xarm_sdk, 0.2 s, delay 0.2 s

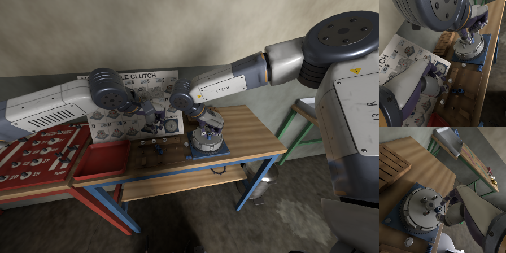R 504 -165 929, 1 -1 -100, 0 -100 1, 12, tips 15 27 124, 15 66 125, 6 42 72, -10 41 65, -22 40 58. L 516 38 978, 0 0 -100, -74 67 0, 3, tips 15 -33 125, 16 -60 125, 7 -44 74, -10 -40 66, -22 -39 60. Base. Camera 133 -15 1306, 74 -13 -65, -18 -98 0
right.set_servo_cartesian([503.6, -164.7, 928.9, 179.2, -0.4, -0.2])
right.set_gripper_position(108)
right.move_thumb(14.8, 27.2, 124.2)
right.move_index(15.5, 66.5, 125.3)
right.move_middle(6.4, 42.2, 72.5)
right.move_ring(-10.2, 41.0, 64.7)
right.move_little(-21.8, 39.6, 58.3)
left.set_servo_cartesian([516.0, 37.6, 977.6, -179.9, 0.1, -132.0])
left.set_gripper_position(30)
left.move_thumb(14.6, -33.4, 124.7)
left.move_index(15.7, -59.9, 125.5)
left.move_middle(6.7, -43.8, 74.4)
left.move_ring(-9.9, -39.8, 65.5)
left.move_little(-21.6, -39.0, 59.7)
base.move(0.0, 0.0, 0.0)

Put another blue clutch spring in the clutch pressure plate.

right.set_servo_cartesian([503.5, -164.7, 941.9, 179.1, -0.4, -0.1])
right.set_gripper_position(114)
right.move_thumb(15.2, 27.7, 124.2)
right.move_index(15.4, 65.7, 125.2)
right.move_middle(6.6, 43.1, 73.5)
right.move_ring(-10.2, 40.0, 65.7)
right.move_little(-21.3, 38.6, 59.9)
left.set_servo_cartesian([515.9, 37.6, 977.7, -179.9, 0.1, -132.0])
left.set_gripper_position(31)
left.move_thumb(14.7, -33.3, 124.7)
left.move_index(15.6, -60.2, 125.5)
left.move_middle(6.6, -43.7, 74.5)
left.move_ring(-9.9, -39.8, 65.9)
left.move_little(-21.2, -39.1, 59.5)
